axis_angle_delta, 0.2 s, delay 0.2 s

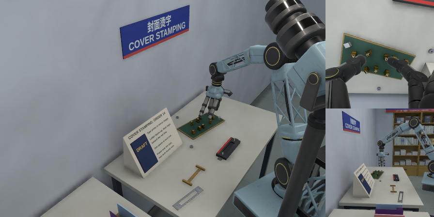R 705 -73 140, -4 6 -100, -45 89 7, 48, tips 0 -44 176, 30 125 157, 0 28 178, -30 125 157. Base. Camera -398 897 1067, 74 -41 -53, -49 -87 -2

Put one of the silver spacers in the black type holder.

position: 3.0 -7.1 -4.5; rotation: 0.01 -0.04 1.00 5.8; gripper: 2.6; thumb: 0.0 1.6 -0.1; index: 0.0 -0.1 0.0; middle: 0.0 -0.9 -0.2; ring: 0.0 -0.1 0.0
base: 0.0 0.0 0.0
